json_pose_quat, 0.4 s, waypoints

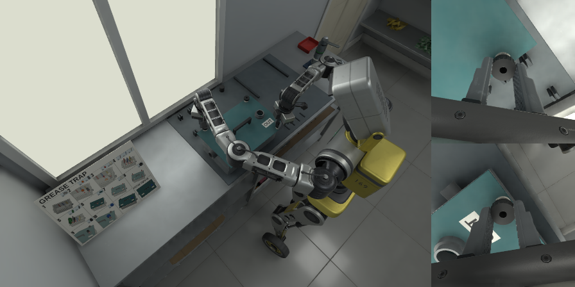R 344 -25 193, 0 0 -100, -87 49 0, 26. L 599 226 194, 0 0 -100, 87 50 0, 26. Base. Camera 90 721 1219, 34 -38 -86, -73 -68 1
{"right": {"position": [0.344, -0.025, 0.193], "rotation": [0.003, -0.507, 0.862, 0.001], "gripper": 0.026}, "left": {"position": [0.599, 0.226, 0.194], "rotation": [0.001, 0.500, 0.866, 0.000], "gripper": 0.026}, "base": [0.000, 0.000, 0.000]}

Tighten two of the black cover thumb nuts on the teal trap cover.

{"right": {"position": [0.345, -0.026, 0.188], "rotation": [0.002, -0.098, 0.995, 0.000], "gripper": 0.016}, "left": {"position": [0.599, 0.226, 0.189], "rotation": [-0.002, 0.812, 0.583, 0.000], "gripper": 0.016}}
